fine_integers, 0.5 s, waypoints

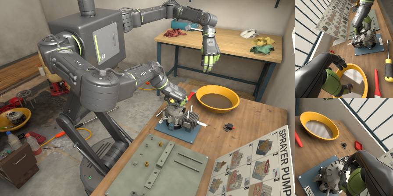R 441 0 936, 6 3 -100, 93 37 6, 0, tips 18 35 106, 19 55 108, 6 45 62, -10 43 56, -22 42 51. L 491 251 1030, 1 -1 -100, -46 89 -1, 46, tips 15 -16 124, 24 -77 125, 7 -78 125, -10 -40 66, -21 -39 59. Base. Camera 627 -635 1476, -37 71 -60, 89 45 -2
44092,-6,93589,17375,25771,810,28,1825,3470,10587,1901,5521,10773,635,4476,6230,-1000,4289,5557,-2191,4168,5089,49103,25097,103046,-7478,30474,-115,4619,1528,-1632,12435,2404,-7736,12513,658,-7765,12532,-971,-4005,6581,-2141,-3929,5924,0,0,0

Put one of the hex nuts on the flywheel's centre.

44108,48,93436,17370,25774,808,0,1876,3826,10364,1913,5054,10530,635,4478,6221,-1013,4318,5536,-2125,4082,5156,49109,25087,103045,-7479,30473,-108,4625,1523,-1650,12434,2403,-7791,12488,651,-7824,12522,-974,-3996,6579,-2082,-3933,5874,1,3,4
